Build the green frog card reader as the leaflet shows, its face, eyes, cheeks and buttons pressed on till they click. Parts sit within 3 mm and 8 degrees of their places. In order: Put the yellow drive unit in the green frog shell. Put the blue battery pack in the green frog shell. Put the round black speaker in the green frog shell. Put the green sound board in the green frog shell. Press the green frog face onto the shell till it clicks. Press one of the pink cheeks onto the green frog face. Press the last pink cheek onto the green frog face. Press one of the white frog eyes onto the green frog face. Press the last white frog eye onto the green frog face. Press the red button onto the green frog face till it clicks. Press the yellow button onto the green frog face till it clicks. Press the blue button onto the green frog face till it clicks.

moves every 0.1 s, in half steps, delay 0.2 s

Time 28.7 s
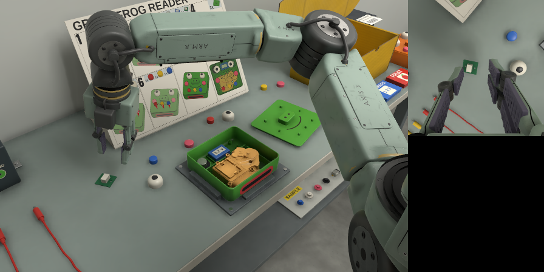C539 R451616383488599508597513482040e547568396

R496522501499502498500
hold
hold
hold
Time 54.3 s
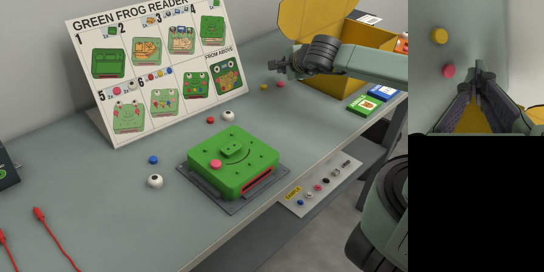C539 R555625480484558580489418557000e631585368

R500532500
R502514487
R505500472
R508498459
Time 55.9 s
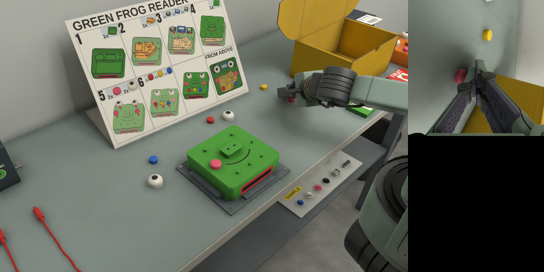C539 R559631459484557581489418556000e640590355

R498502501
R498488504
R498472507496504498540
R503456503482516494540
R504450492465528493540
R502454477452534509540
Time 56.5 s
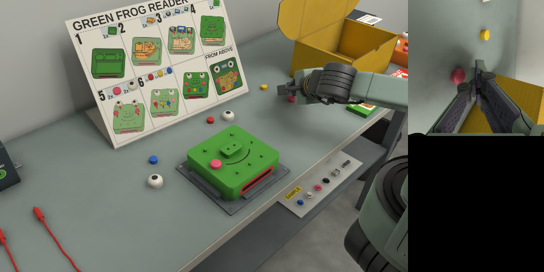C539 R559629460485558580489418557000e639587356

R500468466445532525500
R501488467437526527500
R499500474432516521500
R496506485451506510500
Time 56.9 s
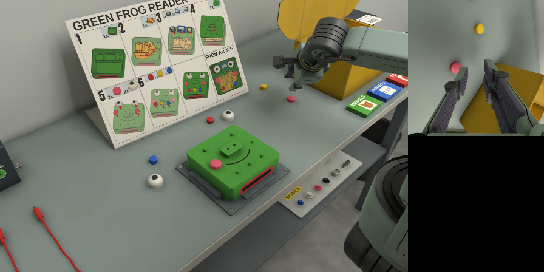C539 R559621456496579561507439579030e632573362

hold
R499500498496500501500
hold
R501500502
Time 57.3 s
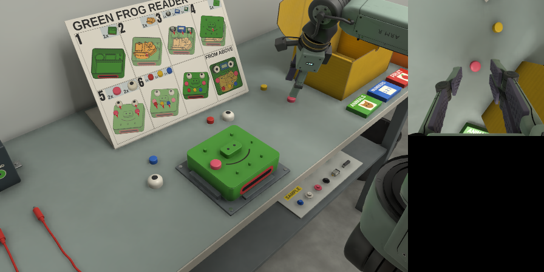C539 R559621452492594533517469594044e627572368

R501504502497500497500
R503514513479500494500
R502526524461500491500
R502536524454500489500
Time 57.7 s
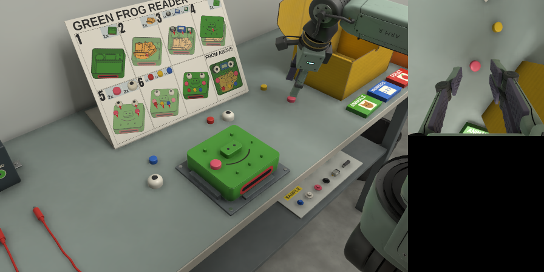C539 R559621452492594532517470594044e627572369

R500540516460500490500
R501538507475500492500
R500532503492500496489
R502520499
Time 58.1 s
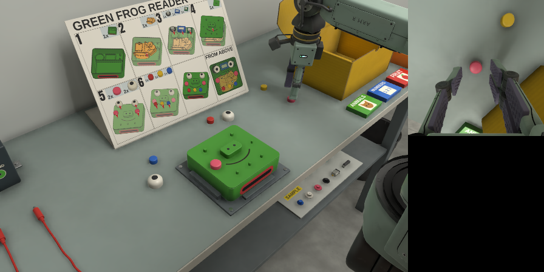C539 R559627457498600503516497599044e613574381

R500508500502500499466
hold
hold
R500500500
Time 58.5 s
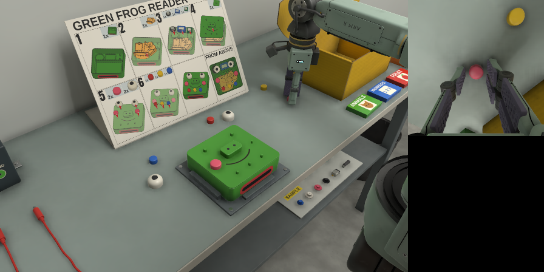C539 R559632457500600500516500599030e612576383

hold
hold
hold
hold
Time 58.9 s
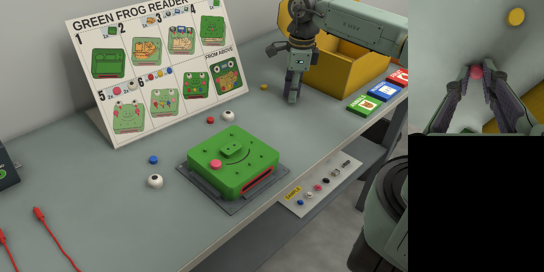C539 R559632457500600500516500599021e612576383

hold
hold
R499482498
R496464493503500500500
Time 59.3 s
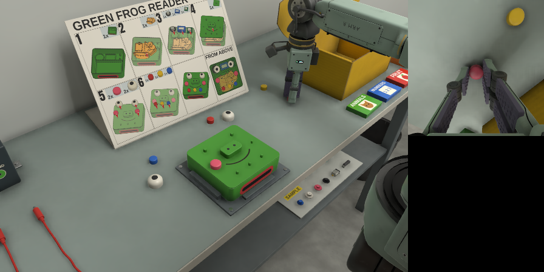C539 R559632457500600500516500599021e612576383

R481450469514500501500
R464450439528500502500
R449458415538500505500
R441468403539500506500
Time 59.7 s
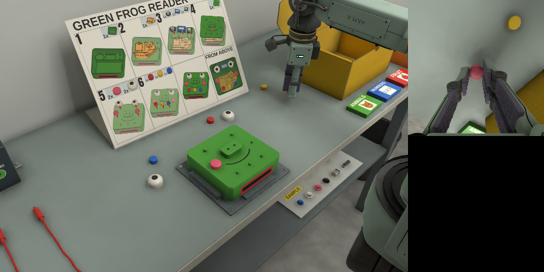C539 R557625453500600506516494598021e613572381

R437476398526498506500
R435478393508498506500e515486477
R436478394488500505500e496514514
R436480394474500501500e479512531
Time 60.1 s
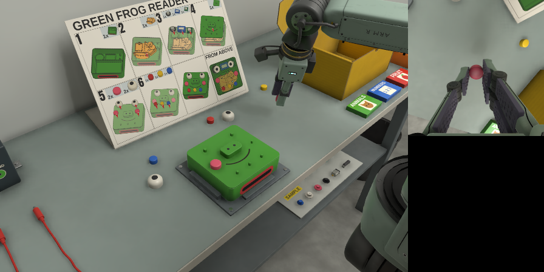C539 R545618433496595530516471594021e624564368

R438480393465498496500e459492538
R437480391461498494500
R443484402468500493500
R455496423478500495500
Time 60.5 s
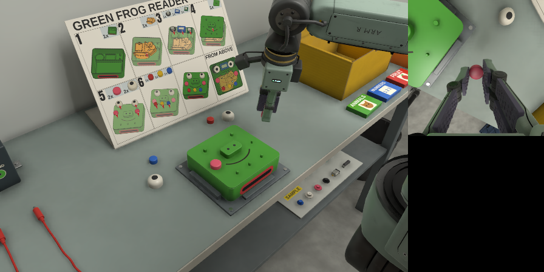C539 R533614411497599513515487598021e620564372

R473512452
R486524478494500500500
R495520494
hold
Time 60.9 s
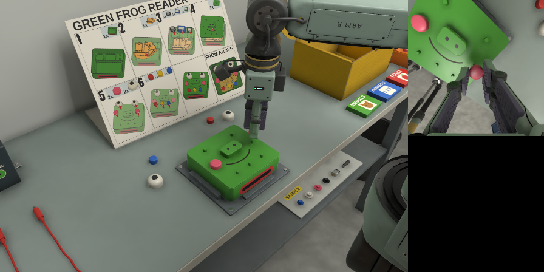C539 R525614397500600501515499599021e613561376

hold
R500500500
hold
R500506500
R498510501
R498512501
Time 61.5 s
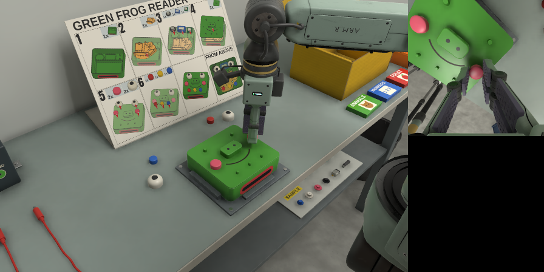C539 R524616396500600500515500599021e612562377

R501510502
R503510500
R500512500
R500514500
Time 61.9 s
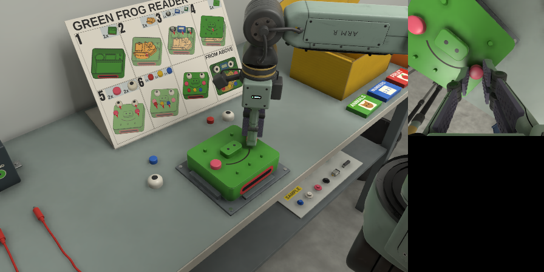C539 R524618397500600500515500599021e612563378

R500516500
R500520500
R500524500
R500526500
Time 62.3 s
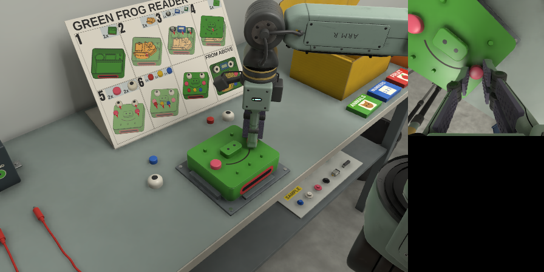C539 R524619397500600500515500599021e613563378

hold
hold
R500512500
R500502500500500500510
R500500500500500500508
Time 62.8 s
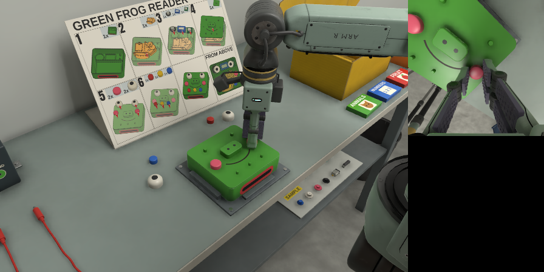C539 R524619397500600500515500599021e613563378

hold
hold
hold
hold
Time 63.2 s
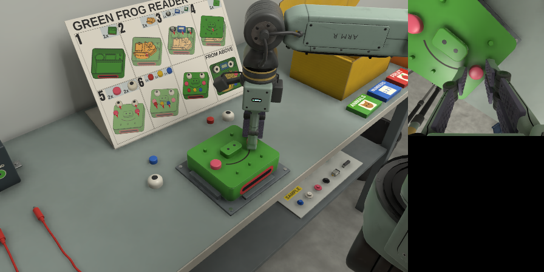C539 R524619397500600500515500599029e613563378

R500488500
R497474500500500500525
R489458496505502503500e496490498
R472452492513506510500e495504507
R442462481531514524500e496510508
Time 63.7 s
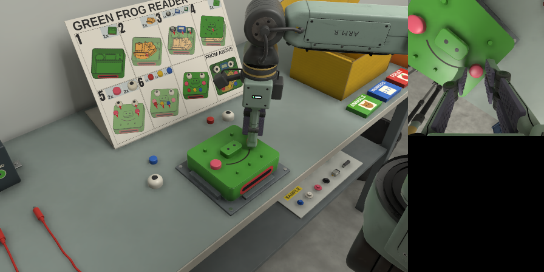C539 R524617397500600500515500599029e612562377

R410476471543524535500e486518520
R390494463537530537500e463506531
R383504461521530537500e439496539
R385514461505530537500e422516550
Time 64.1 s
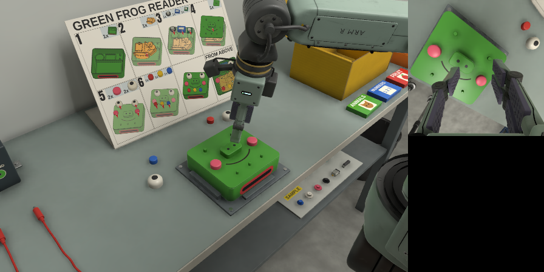C539 R514609393487597520526484595054e611563379

R383518458497528539500e419526553
R388528461494526539500e424522543
R401534464497522539500
R427542473500514531500
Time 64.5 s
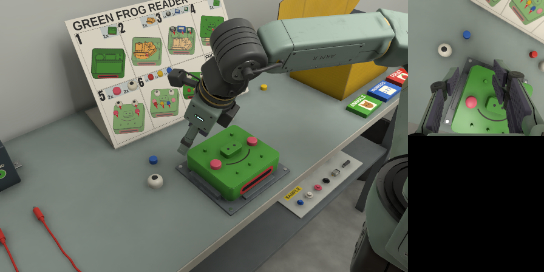C539 R490611385468589532550487586054e596566389

R455544484501508520500
R482530494
R496514498
hold
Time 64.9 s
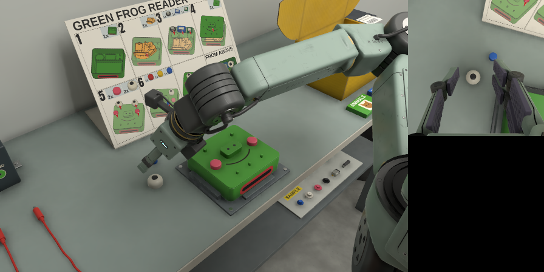C539 R474619379454581536561499579054e585568394

hold
hold
hold
R498508504485500479500
R495518507468500459500
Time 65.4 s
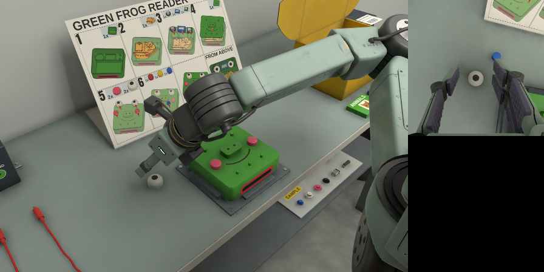C539 R473620378453581536561500579054e584569394

R493524504459500448500
R496526501459500448500
R499526498464500454500
R500528500472500464500
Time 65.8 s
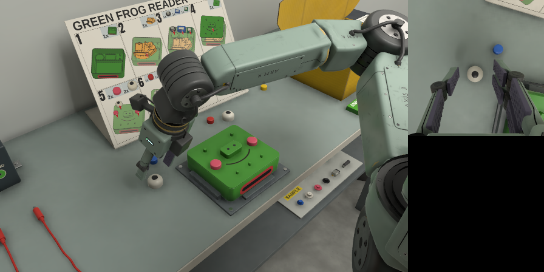C539 R473623379474594520561500579054e574567396

R500530500483500477500
R500528500495500491489
R502520499
R500510500501500502465
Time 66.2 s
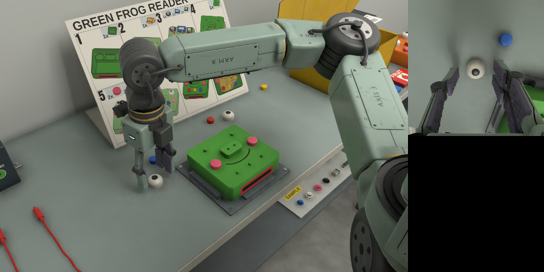C539 R472629379499600500561500579054e561570398

hold
hold
hold
hold
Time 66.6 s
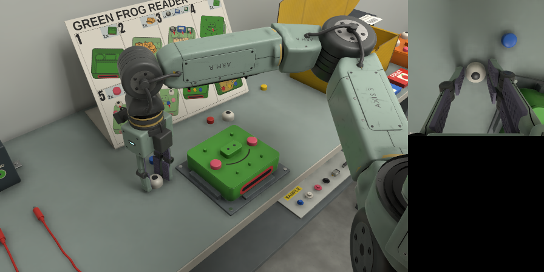C539 R472632379500600500561500579033e561571398

hold
hold
hold
hold
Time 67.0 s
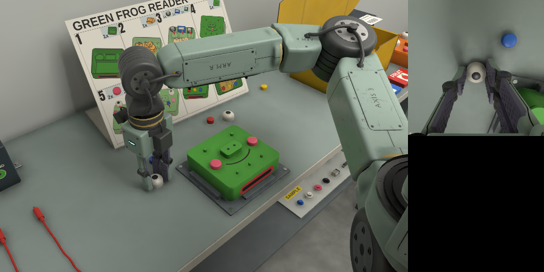C539 R472632379500600500561500579030e561571398

hold
R500478500
R507454502
R528426511e526474491
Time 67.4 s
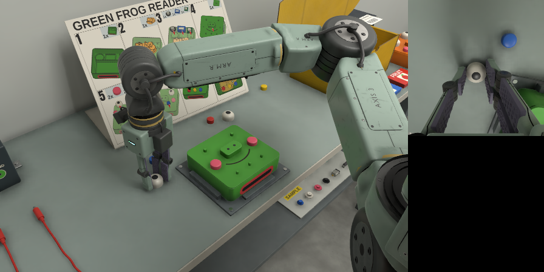C539 R472632379500600500561500579030e561571398

R552414521e551474489
R581418534500502500500
R599438539
R599468539
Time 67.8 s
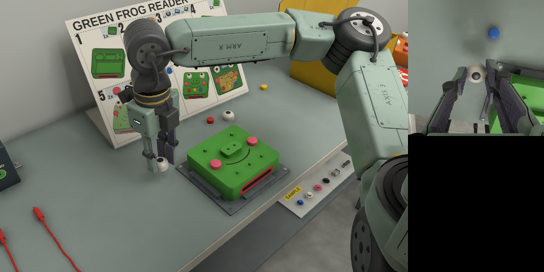C539 R478618382499600500561500579030e567566396

R580500532
R549526521
R521536509
R504528502
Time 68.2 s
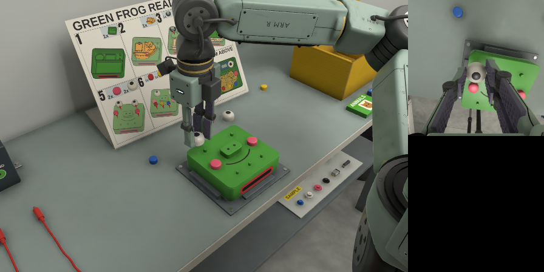C539 R496611389499600500562500579030e586565393

R500510500
R499500498500502500500
hold
R500500500
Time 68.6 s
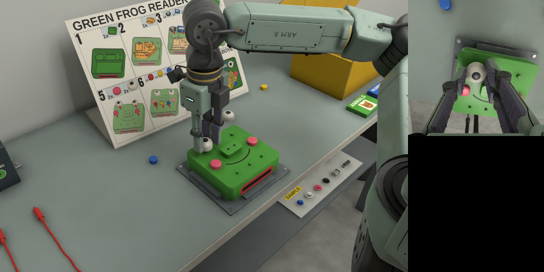C539 R499616390500600500562500579030e588568393

hold
R500504500
R498508501
R498510501
R500510500
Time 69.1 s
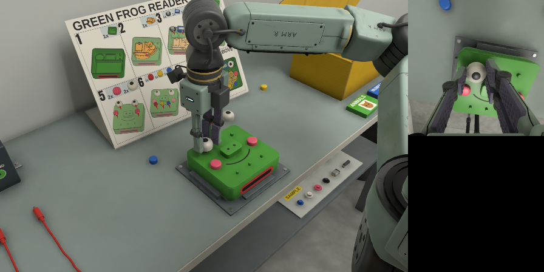C539 R499616390500600500563500578030e588568393

R502512499
R500514500
R500514500
R500514500
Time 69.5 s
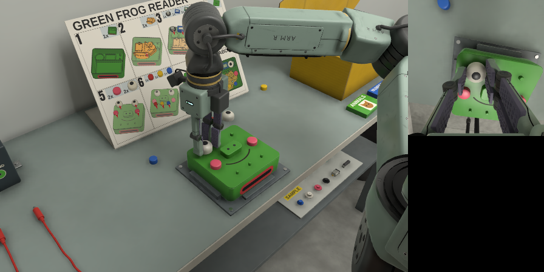C539 R499618390500600500562500578030e588569393

R500518500
R498522501
R498522501
hold
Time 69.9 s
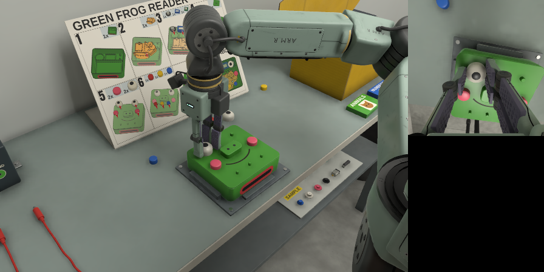C539 R499619390500600500563500578030e589569393

hold
R500512500
R500502500500500500510
R500500500500500500508
hold
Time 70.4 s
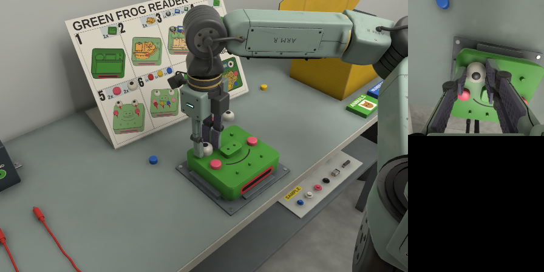C539 R499619390500600500563500578030e588569393

hold
R500498500
hold
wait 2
R500488500
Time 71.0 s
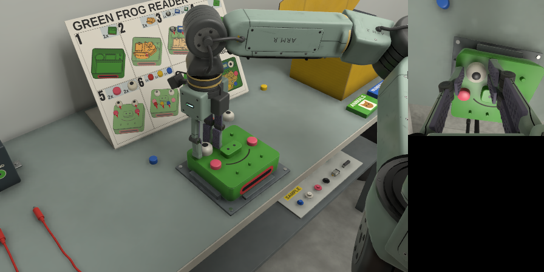C539 R499619390500600500563500578038e589569393

R501476502501500502516
R503460510511500507500
R507454523522500513500
R509458542539500524500
R515476558554500533500e579512467
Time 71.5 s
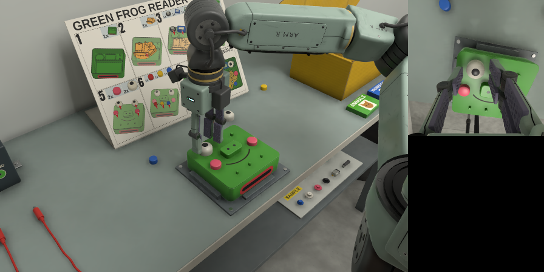C539 R499615391498600503563499578045e590567392

R520490573561500535500
R524498584558502532500
R532508596549504521500
R537518605536504509500
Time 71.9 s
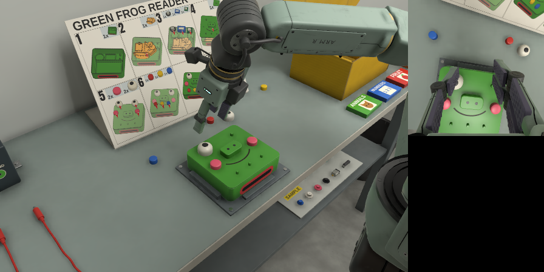C539 R502609402478591535564486575054e604568386

R535530606520504502500
R532540596509502498500
R524546569504502499500
R515546542504502502500
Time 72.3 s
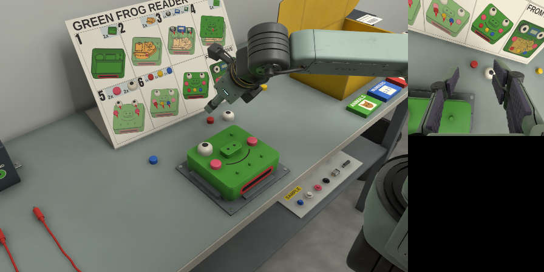C539 R508612423471576558568473569054e615576381

R507530518
R502512506501500502500
hold
hold
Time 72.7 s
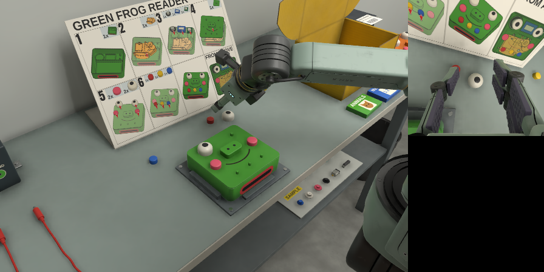C539 R512620433471574561568472567054e618582380

R505510509473500486500
R508520519445500473500
R507524520430500467500
R506528513429500469500
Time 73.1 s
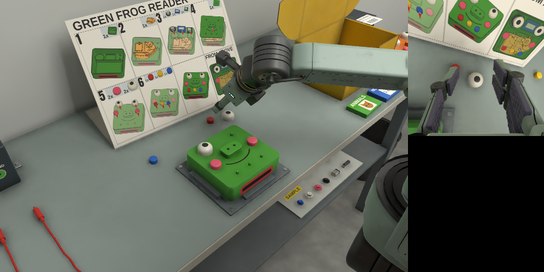C539 R512621433474578556568473569054e617581381

R506528508437500472500
R505528503452500478500
R503528500473500486500
R500528500489500493489
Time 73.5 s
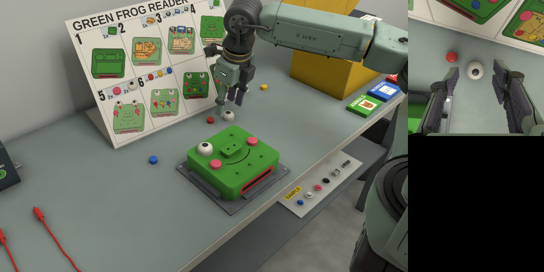C539 R514626437494599512564495577054e599576391

R500520500
R501510502502500499465
hold
hold
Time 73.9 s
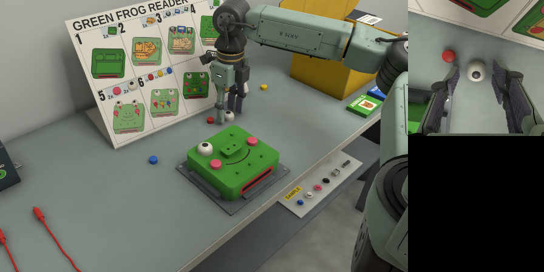C539 R514631437500600499563500577050e593578394

hold
hold
hold
hold
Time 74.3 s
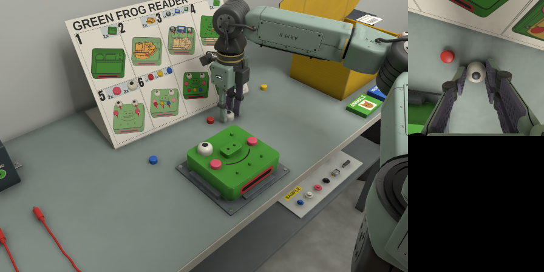C539 R514632437501600500563500577031e593578394

hold
hold
hold
R499480498
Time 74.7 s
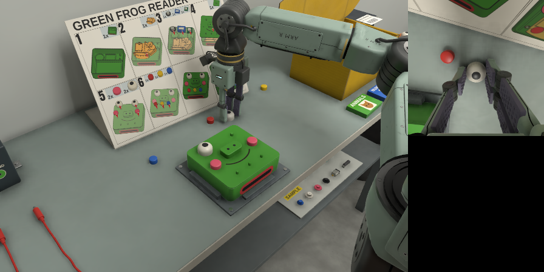C539 R514632437501600500563500577030e593578394

R499456493
R498432467
R501422436e520468483
R499432403e529468478
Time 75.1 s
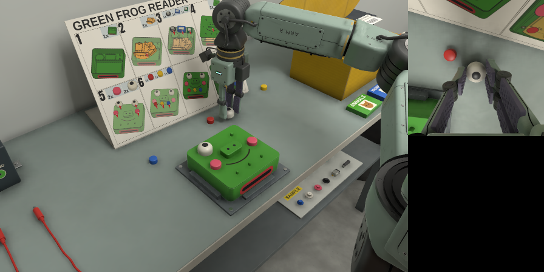C539 R514628436500600500563500577030e593576394

R498452383
R497470379
R500484392497498500500
R500508432
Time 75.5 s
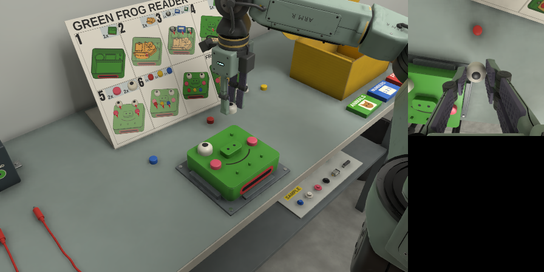C539 R514614419500600501563499577030e598569389

R500524469
R498522491
hold
hold
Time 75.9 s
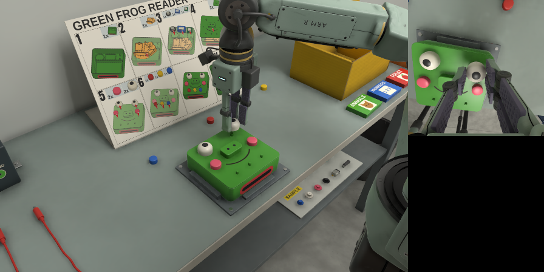C539 R514614404500600500563499578030e601568387

hold
R502506499
R502510499
R502512499
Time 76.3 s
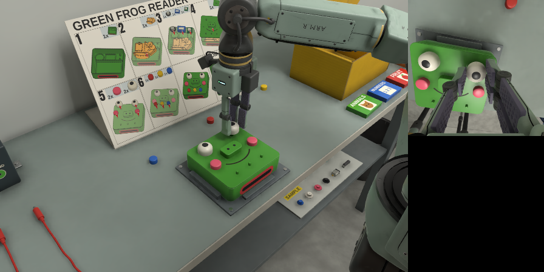C539 R514616404500600500563500578030e601568387

R500512500
R500512500
R500512500
R500512500
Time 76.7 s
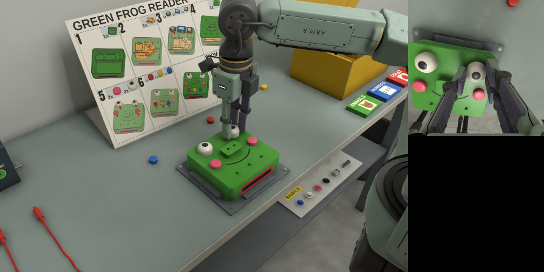C539 R514618403500600500563500578030e602569387

R500514500
R500520500
R500524500
hold
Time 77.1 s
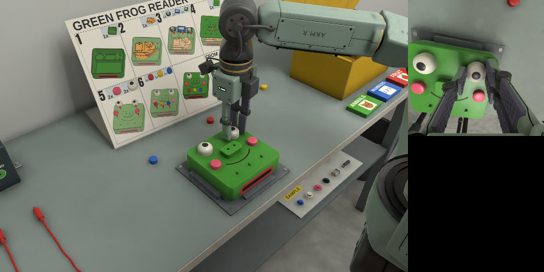C539 R514619403500600500563500578030e602570387

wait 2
R500512500
R500502500500500500510
R500500500500500500508
R500498500
